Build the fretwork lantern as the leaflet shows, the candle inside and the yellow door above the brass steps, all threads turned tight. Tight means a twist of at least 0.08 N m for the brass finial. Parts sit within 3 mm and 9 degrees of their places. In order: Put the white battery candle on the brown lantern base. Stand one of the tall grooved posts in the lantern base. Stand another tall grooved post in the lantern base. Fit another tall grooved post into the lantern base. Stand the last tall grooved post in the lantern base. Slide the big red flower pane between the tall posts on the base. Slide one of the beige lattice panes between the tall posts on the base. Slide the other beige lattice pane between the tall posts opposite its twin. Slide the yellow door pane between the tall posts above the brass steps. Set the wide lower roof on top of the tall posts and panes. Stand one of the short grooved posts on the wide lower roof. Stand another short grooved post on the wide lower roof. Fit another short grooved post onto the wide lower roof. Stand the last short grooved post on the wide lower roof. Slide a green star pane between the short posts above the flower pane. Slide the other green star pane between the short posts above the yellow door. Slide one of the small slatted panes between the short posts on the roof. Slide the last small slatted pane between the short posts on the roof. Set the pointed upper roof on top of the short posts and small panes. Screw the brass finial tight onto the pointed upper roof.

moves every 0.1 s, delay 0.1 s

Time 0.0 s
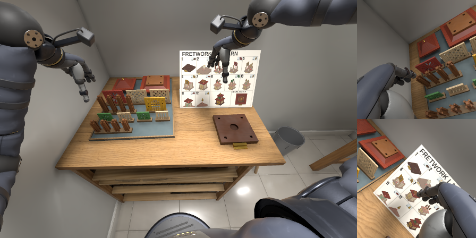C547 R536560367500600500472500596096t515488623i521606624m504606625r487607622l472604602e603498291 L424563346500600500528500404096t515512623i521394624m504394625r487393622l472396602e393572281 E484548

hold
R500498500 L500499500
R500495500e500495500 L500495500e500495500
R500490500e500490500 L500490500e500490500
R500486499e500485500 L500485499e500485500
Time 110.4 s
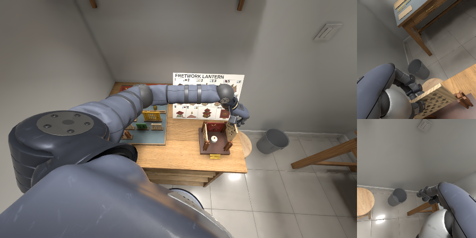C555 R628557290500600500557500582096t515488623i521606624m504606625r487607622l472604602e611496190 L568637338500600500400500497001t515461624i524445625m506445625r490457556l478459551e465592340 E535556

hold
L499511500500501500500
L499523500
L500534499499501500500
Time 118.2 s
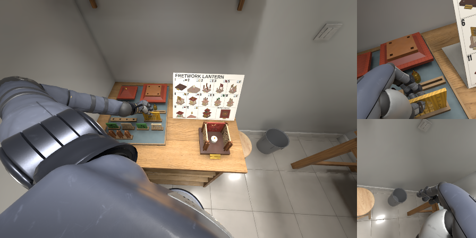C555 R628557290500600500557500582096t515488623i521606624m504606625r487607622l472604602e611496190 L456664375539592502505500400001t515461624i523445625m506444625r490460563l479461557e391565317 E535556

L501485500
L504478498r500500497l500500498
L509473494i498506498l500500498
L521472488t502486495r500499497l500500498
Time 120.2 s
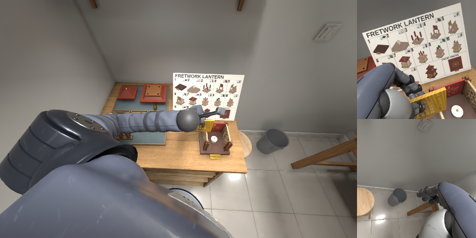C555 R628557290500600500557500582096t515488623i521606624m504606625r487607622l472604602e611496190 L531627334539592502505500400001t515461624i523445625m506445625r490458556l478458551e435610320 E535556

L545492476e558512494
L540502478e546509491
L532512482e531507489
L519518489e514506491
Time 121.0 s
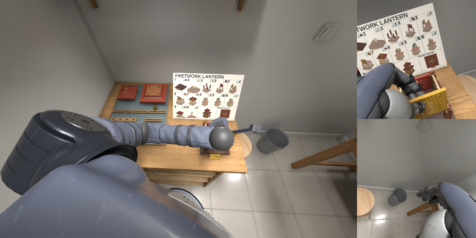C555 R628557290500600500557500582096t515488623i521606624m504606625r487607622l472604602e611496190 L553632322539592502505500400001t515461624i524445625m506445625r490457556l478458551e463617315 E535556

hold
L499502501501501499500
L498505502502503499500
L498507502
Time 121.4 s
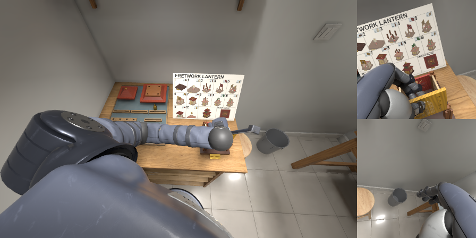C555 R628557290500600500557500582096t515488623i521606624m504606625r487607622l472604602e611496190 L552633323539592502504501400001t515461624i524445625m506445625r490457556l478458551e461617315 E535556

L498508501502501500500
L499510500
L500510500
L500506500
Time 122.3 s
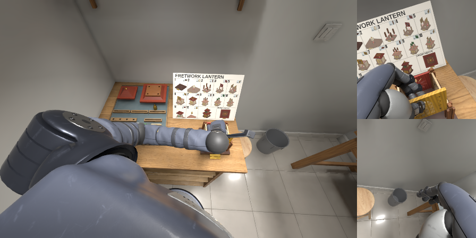C555 R628557290500600500557500582096t515488623i521606624m504606625r487607622l472604602e611496190 L552638323539592504502503400001t515461624i524445625m506445625r490457556l478458551e458618314 E535556

L500534500e492503494
L500540499e493503494
L500536500
L499529500499500500500
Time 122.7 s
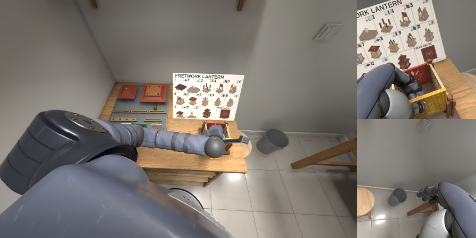C555 R628557290500600500557500582096t515488623i521606624m504606625r487607622l472604602e611496190 L552651323539592504502503400001t514461624i524445625m506445625r490457556l478458551e455619312 E535556

L499520500
L500513499
L500506500
L500502500
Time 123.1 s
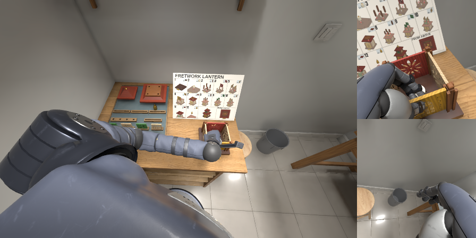C555 R628557290500600500557500582096t515488623i521606624m504606625r487607622l472604602e611496190 L552661323539592503502502400001t514461624i524446625m506445625r490457556l478458551e454621309 E535556

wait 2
Lt500493498i499503499m500504498
Lt499500500i499500500m500501500
Lt500501500i500498500m500498500
Lt500502500i500497500m500497500
Lt500503500i501496500m500496500
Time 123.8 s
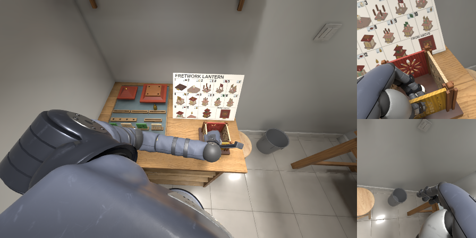C555 R628557290500600500557500582096t515488623i521606624m504606625r487607622l472604602e611496190 L552661323539592503502502400004t514463625i523444625m506444625r490457556l478458551e454621309 E535556

Lt500506500i500495500m500495500r500501502l500501502
Lt500504500i500496500r500500504l501502505
Lr500501504l500501504
Lt501501500r500503504l501502504
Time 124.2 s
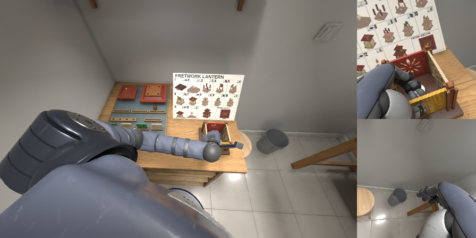C555 R628557290500600500557500582096t515488623i521606624m504606625r487607622l472604602e611496190 L552661323539592503502502400014t514468625i524439625m506439625r490458558l478460553e454621309 E535556

Lr500502504l500501505
L500496500r500501505l500501506
L500490500
L500483501
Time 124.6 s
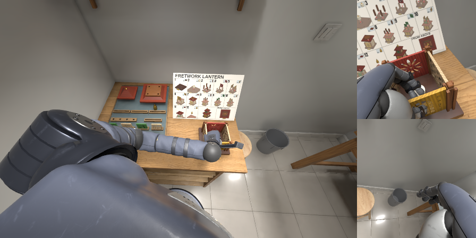C555 R628557290500600500557500582096t515488623i521606624m504606625r487607622l472604602e611496190 L552661323539592503502502400016t515469625i524438625m506438625r490460564l479461559e454621309 E535556

L500476500l500499499e504496507
L500476500e505496508
L500481500e504497505
L500489500
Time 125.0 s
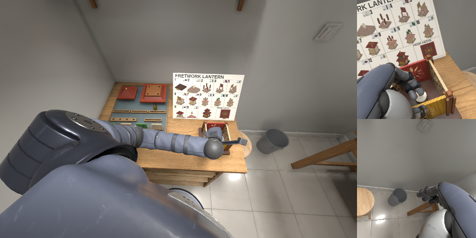C555 R628557290500600500557500582096t515488623i521606624m504606625r487607622l472604602e611496190 L552652323539592503502502400016t515469625i524438625m506438625r490460566l478461560e455620312 E535556

L500495500
hold
hold
hold
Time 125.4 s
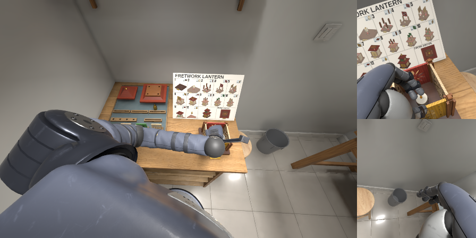C555 R628557290500600500557500582096t515488623i521606624m504606625r487607622l472604602e611496190 L552649323539592503502502400016t515469625i524438625m506438625r490460566l478461560e456619312 E535556

Lt500502500i501496501m500499500
Lt499517502i501478501m500488501r500500506l501501501
Lt499541498i500460497m500465499r498493527l501501516
Lt500556487i498448487m499446490r496457547l497480540
Lt499546483i497458483m498449483r499424535l492437537
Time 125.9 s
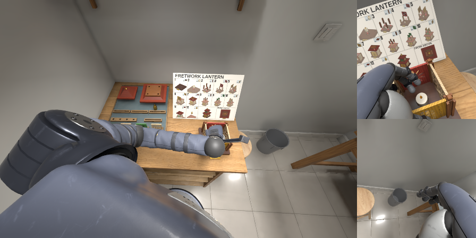C555 R628557290500600500557500582096t515488623i521606624m504606625r487607622l472604602e611496190 L552649323539592503502502400073t514498626i524406625m506413626r487458586l479463571e456619312 E535556

Lt500528483i497476487m498469485r500426510l489417505
Li498488492m499486491r499457493l491439483
Lt501504495r500484494l500478485
Lr499490495l501493492
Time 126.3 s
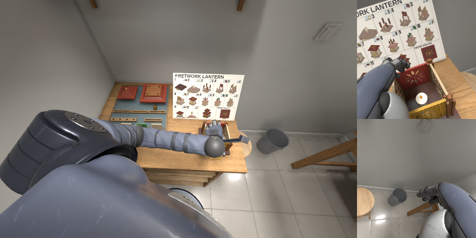C555 R628557290500600500557500582096t515488623i521606624m504606625r487607622l472604602e611496190 L552649323539592503502502400096t514536607i521372608m504371609r489377609l467379589e456619312 E535556

L494500502500500501500r499493496
L485501506
L472502512500500502500
L460503517499501503500e461488511
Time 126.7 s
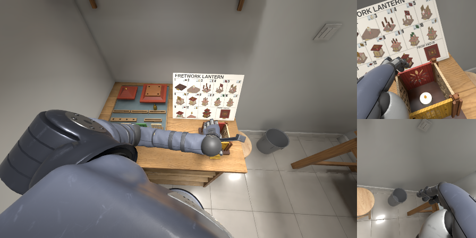C555 R628557290500600500557500582096t515488623i521606624m504606625r487607622l472604602e611496190 L548649325538592503502502400096t515536606i521370608m504370609r488369605l469375584e453619313 E535556

L453504521498501503500e454482513
L451504524499500503500e451478512
L451504526499500504500e452474511
L452504527499501504500
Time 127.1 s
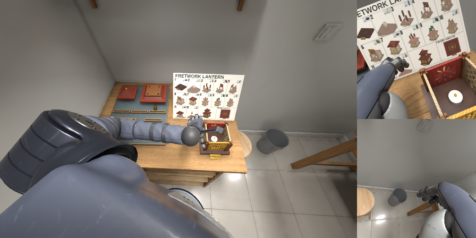C555 R628557290500600500557500582096t515488623i521606624m504606625r487607622l472604602e612496190 L528651334534594501501501400096t515536606i521370608m504370609r488369604l469375584e434612317 E535556

L453504529498501504500
L454505531498501504500
L455504533499500504500e465463508
L456504534499500504500e470462507
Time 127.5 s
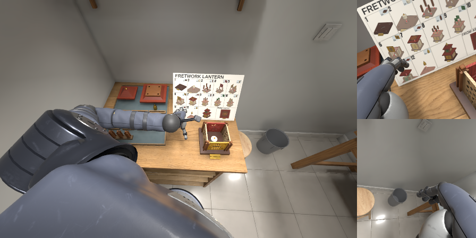C555 R628557290500600500557500582096t515488623i521606624m504606625r487607622l472604602e611496190 L507653347528596498500498400096t515536606i521370607m504370609r488369604l469375584e415598321 E535556

L458504536499501504500e475464505
L459505538499501504500e479467503
L461505539499500504500e485472503
L463504541499500504500
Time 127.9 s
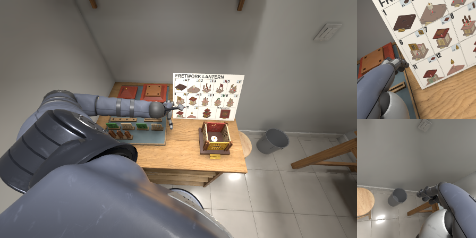C555 R628557290500600500557500582096t515488623i521606624m504606625r487607622l472604602e611496190 L489655363523597496499497400096t515536606i521370607m504370609r488369604l469375584e404583323 E535556

L465504544499500504500
L467504545499500504500
L469504546499500504500
L471504547499501504500
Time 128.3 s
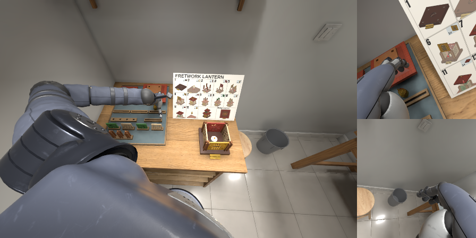C555 R628557290500600500557500582096t515488623i521606624m504606625r487607622l472604602e611496190 L474657381517598494499494400096t515536606i521370607m504370609r488369604l469375584e401575324 E535556

L474504548499501504500
L476504549499500504500
L478504551499500504500
L480505552499500504500
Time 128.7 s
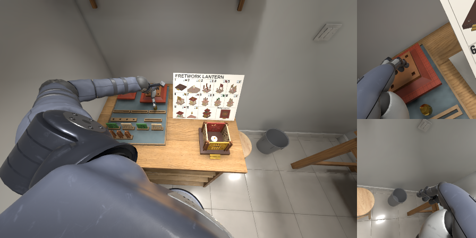C555 R628557290500600500557500582096t515488623i521606624m504606625r487607622l472604602e611496190 L463659402512599492499492400096t515536606i521370607m504370609r488369604l469375584e404576328 E535556

L483507551499500504500
L485510549500500504500
L489514538500500504500
L493517523
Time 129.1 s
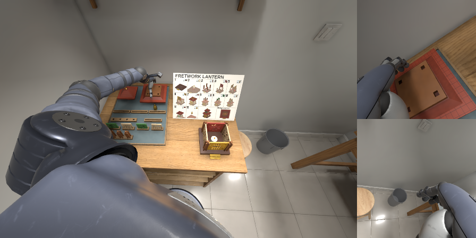C555 R628557290500600500557500582096t515488623i521606624m504606625r487607622l472604602e611496190 L455662424507599490499490401096t515536606i521370607m504370609r488369604l469375583e418583334 E535556

L497515510
hold
L499502500
hold
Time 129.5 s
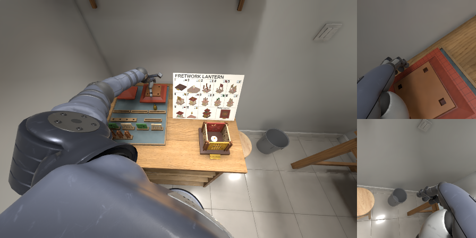C555 R628557290500600500557500582096t515488623i521606624m504606625r487607622l472604602e611496190 L454667428505599490499490401096t515536606i521370607m504370609r488369604l469375583e428586337 E535556

hold
L500507500
L500514500
L500516500500501500500
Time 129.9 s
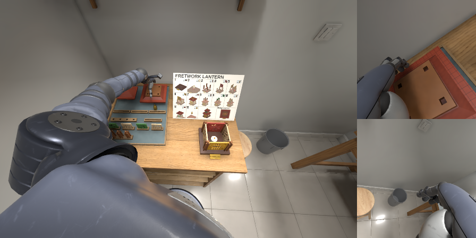C555 R628557290500600500557500582096t515488623i521606624m504606625r487607622l472604602e611496190 L454669428505599490499490400096t515536606i521370607m504370609r488369604l469375583e429587338 E535556

L500513501
L500507500
L500502500
hold
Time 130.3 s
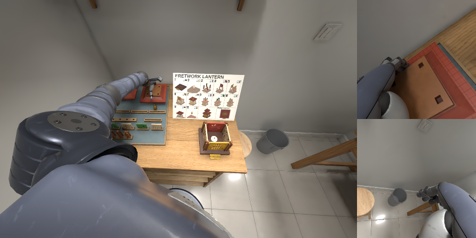C555 R628557290500600500557500582096t515488623i521606624m504606625r487607622l472604602e611496190 L454673428505599490498490401096t515536606i521370607m504370609r488369604l469375583e434590338 E535556

Lt500497504i500506505m500504504r500504504l502503504
Lt500489510i500514511m500512510r500512510l503510510
Lt500489509i500514510m500513510r500512510l502510511
Lt500490507i500500499m500505503r500513509l501510509
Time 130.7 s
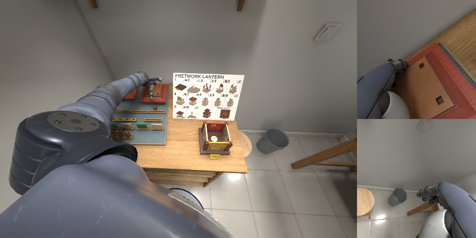C555 R628557290500600500557500582096t515488623i521606624m504606625r487607622l472604602e611496190 L454673428505599491498491400096t515530613i521376613m504376615r488377611l471382591e434590338 E535556

Lt500494504m500497497r500498498l500510508
Lt500496502m500495495l501510508
Lt500496502l500505504
Lt500495503l500505503
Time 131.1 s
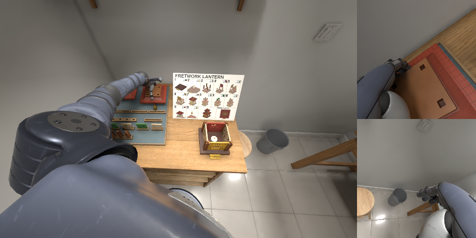C555 R628557290500600500557500582096t515488623i521606624m504606625r487607622l472604602e611496190 L454673428505599490498490400096t515521618i521375611m504376613r487377612l472393601e434590338 E535556

Lt500494504
Lt500494503
Lt500494502m500499500l500499500
Lt500490503i500504503m500502501r500501501l500488491
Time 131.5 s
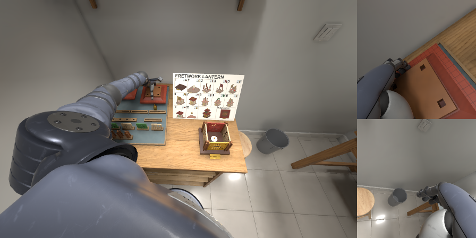C555 R628557290500600500557500582096t515488623i521606624m504606625r487607622l472604602e611496190 L454673428505599490498491400096t515514622i521374611m504375612r487376611l472396602e434590338 E535556

Lt500478504i500509505m500505502r500503501l500488491
Lt501467504i500514507m500508503r500504502
Lt501469501i500514505m500507502r500504502
Li500513505m500506502
